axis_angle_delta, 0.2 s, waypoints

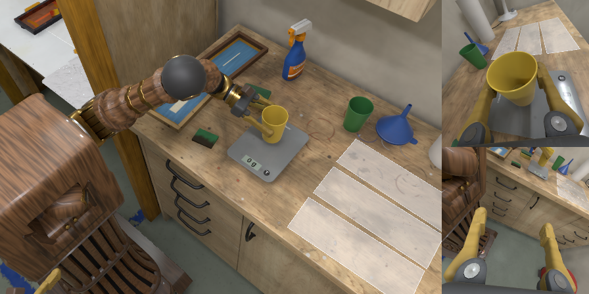R 312 -92 143, -10 88 -47, 98 17 11, 100. L 366 564 115, 91 22 -34, 23 -97 -2, 69. Camera 678 -48 979, -36 43 -83, 77 64 0

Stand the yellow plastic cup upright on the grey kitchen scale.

right position: 0.0 0.0 0.0; rotation: -0.70 -0.44 -0.56 0.1
left position: 0.0 0.2 0.0; gripper: 6.0
